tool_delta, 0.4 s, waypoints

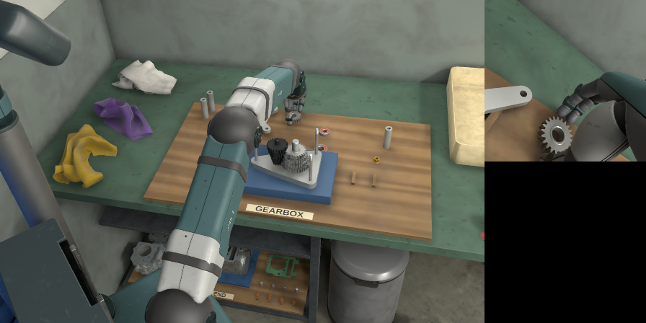R 84 901 1189, -3 100 1, 39 0 92, 52, tips 15 13 124, 23 79 125, 6 81 125. Base. Camera 930, -5 67 74, 100 7 0

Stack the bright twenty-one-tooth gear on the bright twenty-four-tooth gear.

R500500504500500500487t500505500i500493500m500493500 B500500500
